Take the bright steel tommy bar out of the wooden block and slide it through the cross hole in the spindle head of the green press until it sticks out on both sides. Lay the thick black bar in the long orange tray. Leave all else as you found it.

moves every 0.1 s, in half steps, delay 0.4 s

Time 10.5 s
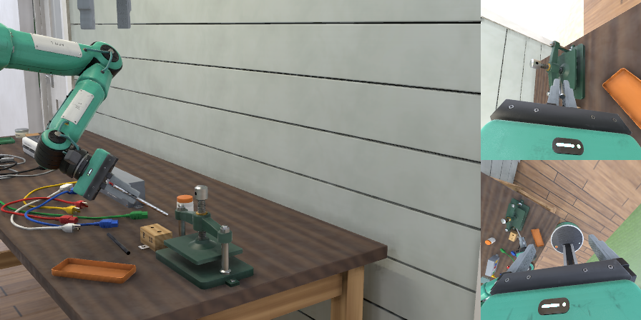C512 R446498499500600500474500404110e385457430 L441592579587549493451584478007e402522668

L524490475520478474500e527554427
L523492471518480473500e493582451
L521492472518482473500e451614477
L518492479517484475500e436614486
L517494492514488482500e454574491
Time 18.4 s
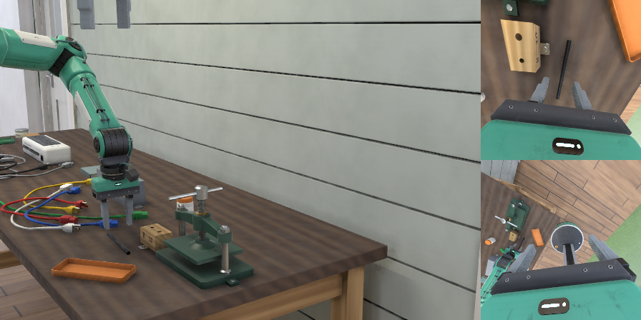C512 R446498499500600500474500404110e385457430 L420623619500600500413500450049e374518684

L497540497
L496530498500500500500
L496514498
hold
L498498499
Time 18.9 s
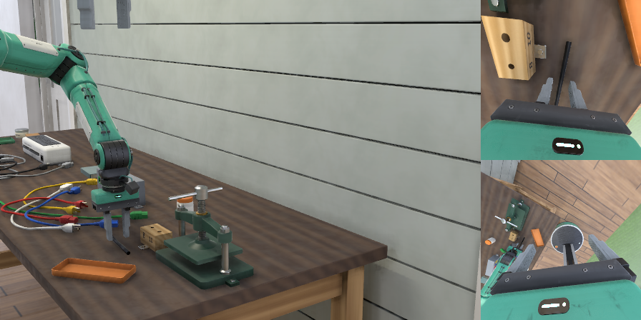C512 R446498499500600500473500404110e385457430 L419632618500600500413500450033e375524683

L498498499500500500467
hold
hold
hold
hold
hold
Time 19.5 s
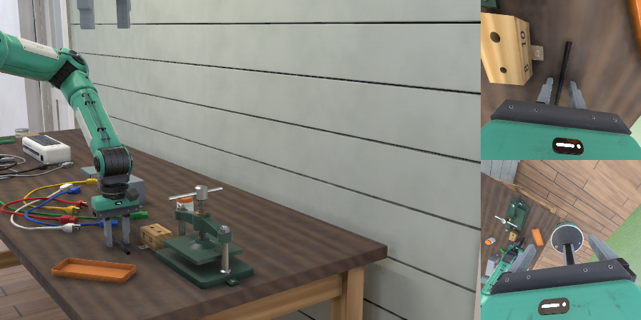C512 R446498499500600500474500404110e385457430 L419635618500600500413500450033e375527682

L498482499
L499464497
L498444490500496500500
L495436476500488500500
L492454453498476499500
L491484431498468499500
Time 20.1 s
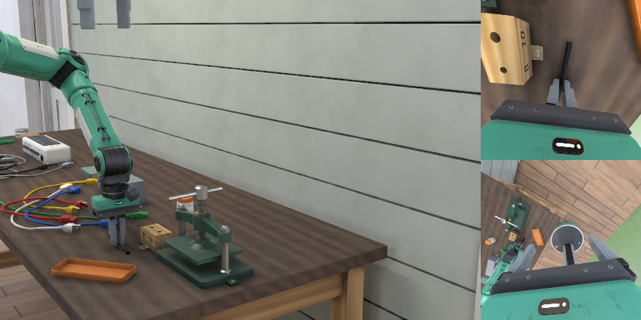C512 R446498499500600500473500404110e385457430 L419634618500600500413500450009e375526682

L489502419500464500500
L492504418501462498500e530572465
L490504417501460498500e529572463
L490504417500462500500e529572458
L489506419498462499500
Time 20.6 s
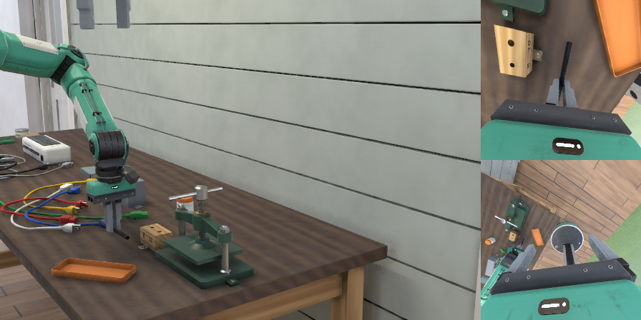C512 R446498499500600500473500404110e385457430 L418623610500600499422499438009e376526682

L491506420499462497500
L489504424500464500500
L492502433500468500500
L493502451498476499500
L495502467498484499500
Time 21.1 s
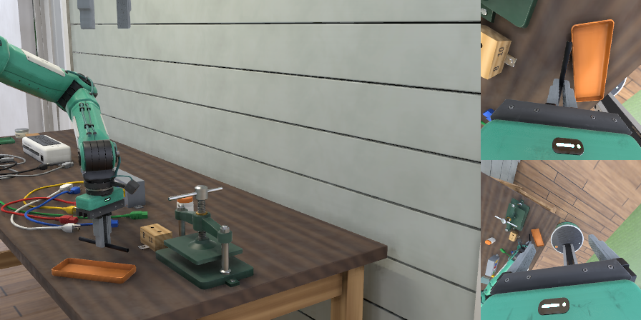C512 R446498499500600500474500404110e385457430 L416625588500600500448500414009e383544672

L495500482
L496498494501498498500
hold
L498496499
L498498499
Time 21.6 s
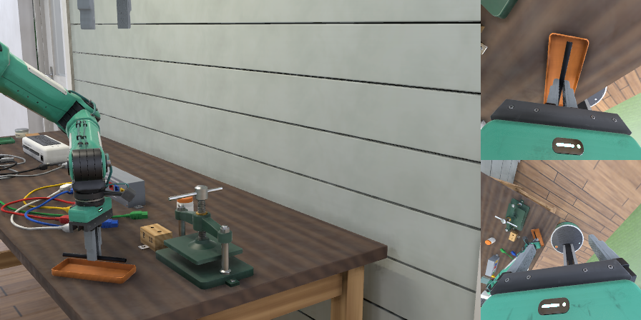C512 R446498499500600500473500404110e385457430 L415626573500600499472499404009e386558662

L498506499
L498514499
L498522499501500503500
L497526501
L497524501
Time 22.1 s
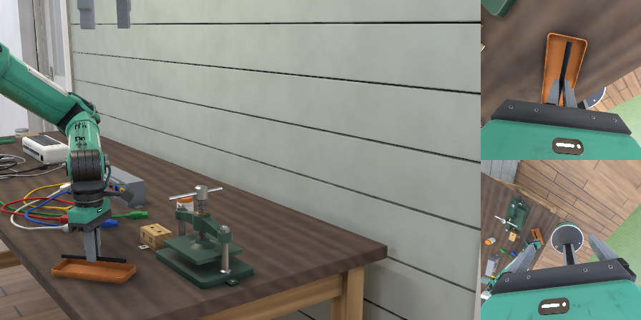C512 R446498499500600500474500404110e385457430 L415626573501600500473500404009e386559661

L497518501
hold
L496500498
hold
hold
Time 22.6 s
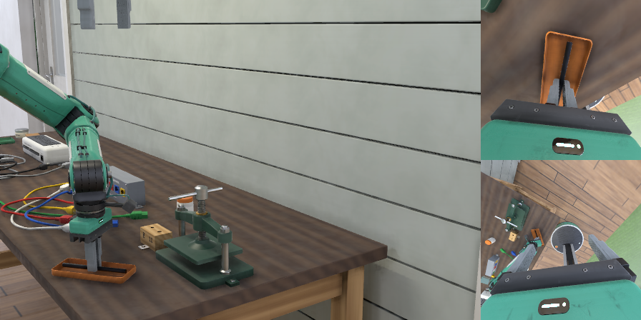C512 R446498499500600500473500404110e385457430 L415632573499600500473500404009e385561660

L498498499500500500515
hold
hold
hold
L498496499
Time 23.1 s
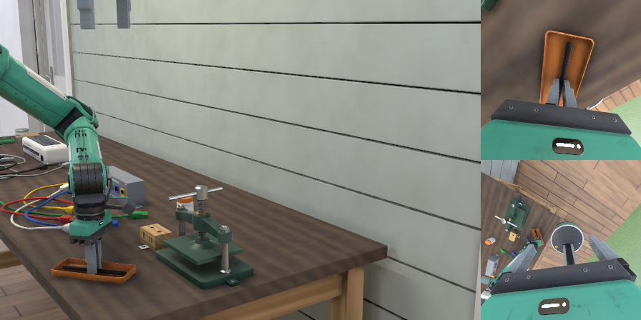C512 R446498499500600500474500404110e385457430 L414633573499600500473500404009e385561660

L498484499
L498468499501500498531
L499444497
L497426497
L496416498
L498418499
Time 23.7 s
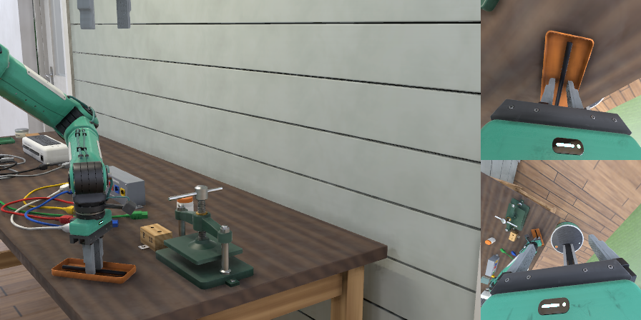C512 R446498499500600500473500404110e385457430 L415632573499600500473500404024e385561660

L498436499
L499456497
L496478498
hold
hold
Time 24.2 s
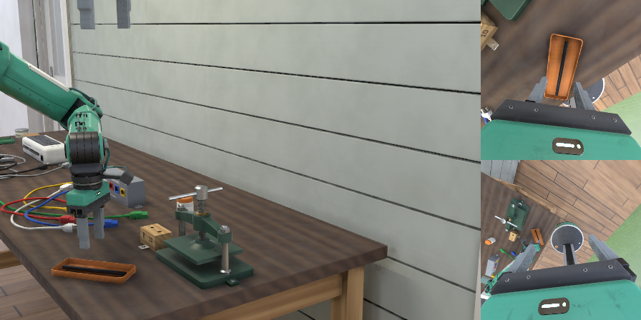C512 R446498499500600500474500404110e385457430 L414614573500600500473500404055e388555663

hold
hold
hold
L499500497
hold
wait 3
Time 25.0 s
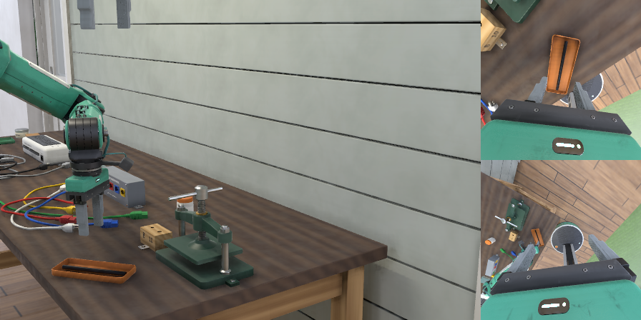C512 R446498499500600500474500404110e385457430 L414608573500600500473500404055e389554663

hold
hold
hold
hold
hold
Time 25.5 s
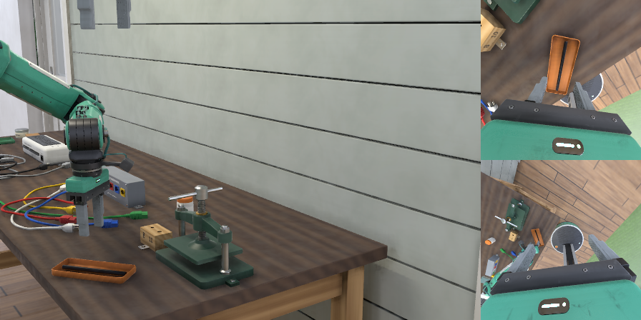C512 R446498499500600500474500404110e385457430 L415609573500600500473500404055e389554663

hold
hold
hold
hold
hold
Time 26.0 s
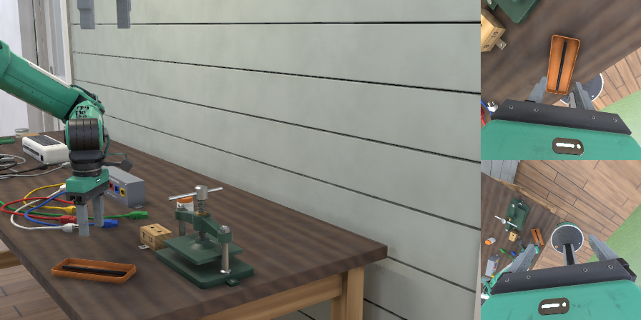C512 R446498499500600500473500404110e385457430 L415609573500600500473500404055e389554663

done
